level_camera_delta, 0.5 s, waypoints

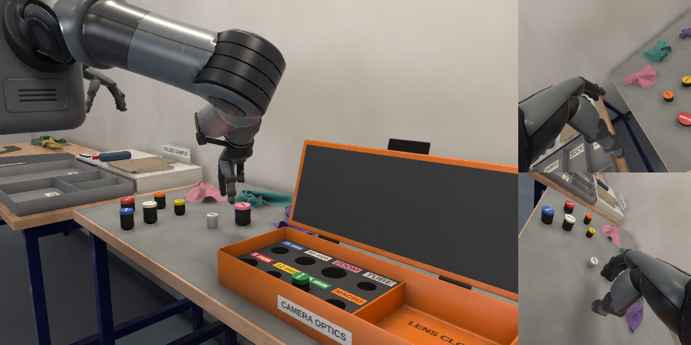R -74 265 977, 0 100 0, -21 0 98, 51, tips 16 13 124, 27 81 125, 6 81 124, -13 40 67. L -503 78 1366, 0 100 1, -74 1 -68, 96, tips 17 13 122, 29 -106 123, 6 -107 125, -18 -107 121. Camera 397, 0 21 98, 100 0 0

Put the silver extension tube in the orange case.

R453510598501500500499t500500500i500500499m500500500r500500500 L500500500499499500500
